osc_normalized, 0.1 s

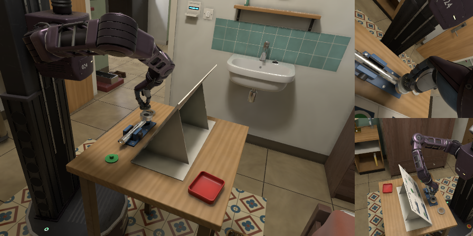R 355 -27 915, 13 12 -98, -92 38 -8, 7, tips 13 29 105, 20 47 105, 6 50 106, -8 35 50, -18 34 45. Base. Camera 541 -871 1356, -5 87 -50, 99 11 9

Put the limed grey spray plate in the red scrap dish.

[-0.002, -0.092, 0.041, 0.047, -0.067, -0.067, 1.00, 0.000, 0.000, 0.000, 0.000, 0.000, 0.000, 0.000, 0.000, 0.000, 0.000, 0.000, 0.000, 0.000, 0.000, 0.000, 0.000, 0.000, 0.000]
